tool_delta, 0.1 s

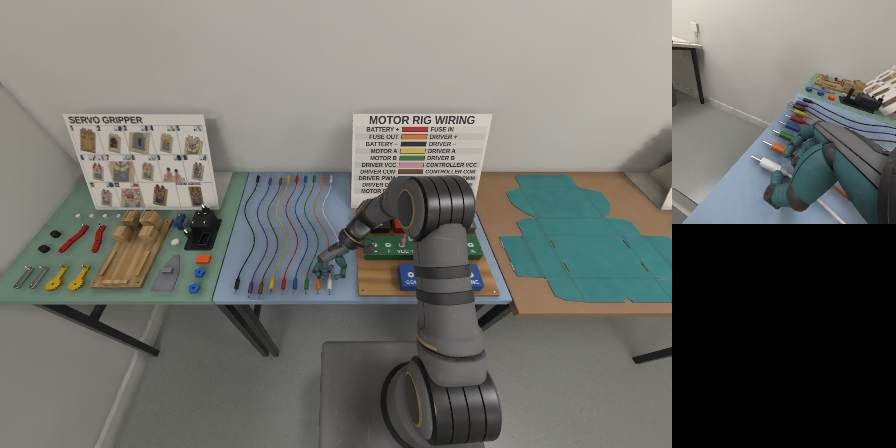R -16 687 342, 0 86 -52, -100 0 0, 12, tips 14 22 91, 14 57 92, 5 37 62. Base. Head 0 52. Camera 702, 0 79 62, 100 0 0

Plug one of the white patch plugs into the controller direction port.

R504498507500500500500t500500500i500500500m500500500 B500500500
